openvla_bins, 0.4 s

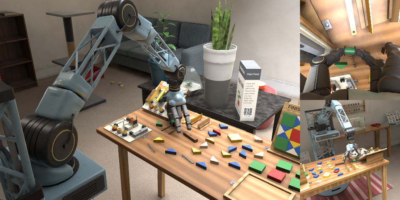R 126 105 1505, 1 90 44, 42 39 -82, 32, tips 0 -30 176, 30 106 170, 0 26 178, -30 106 170. Base. Camera 754, -2 -91 -41

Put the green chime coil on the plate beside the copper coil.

123 113 117 128 128 128 29 128 128 128 128 128 128 128 128 128 128 128 128 128 128 128
